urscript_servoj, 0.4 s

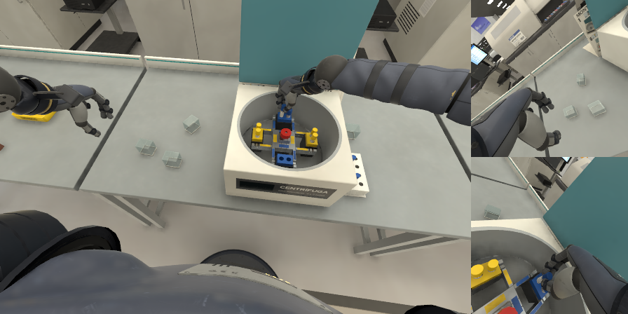R joints 92 26 -109 84 72 -38 36, 632 -40 189, 1 2 -100, 82 57 2, 8, tips 15 34 124, 24 56 125, 6 59 125, -10 43 56, -22 42 50. L joints 118 109 -111 135 65 -70 39, 380 420 279, 0 0 -100, -99 -15 0, 44, tips 15 -17 124, 24 -76 126, 7 -76 125, -10 -40 66, -21 -39 59. Torso joints 749. Base. Camera 117 15 666, 51 11 -85, 21 -98 0
servoj([1.6048, 0.4553, -1.8956, 1.4681, 1.2555, -0.6716, 0.6238]) # right
rq_move(234) # right
set_thumb([0.015, 0.034, 0.124]) # right
set_index([0.024, 0.056, 0.125]) # right
set_middle([0.006, 0.059, 0.125]) # right
set_ring([-0.010, 0.043, 0.056]) # right
set_little([-0.022, 0.042, 0.050]) # right
servoj([2.0542, 1.9012, -1.9412, 2.3621, 1.1325, -1.2203, 0.6722]) # left
rq_move(139) # left
set_thumb([0.015, -0.017, 0.124]) # left
set_index([0.024, -0.076, 0.126]) # left
set_middle([0.007, -0.076, 0.125]) # left
set_ring([-0.010, -0.040, 0.066]) # left
set_little([-0.021, -0.039, 0.059]) # left
set_torso([0.749])
set_base([0.000, 0.000, 0.0000])

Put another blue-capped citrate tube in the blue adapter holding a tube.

servoj([1.6002, 0.4472, -1.9237, 1.4579, 1.2469, -0.6426, 0.6379]) # right
rq_move(255) # right
set_thumb([0.016, 0.044, 0.121]) # right
set_index([0.023, 0.052, 0.124]) # right
set_middle([0.006, 0.054, 0.123]) # right
set_little([-0.022, 0.041, 0.051]) # right
rq_move(140) # left
set_middle([0.007, -0.075, 0.125]) # left
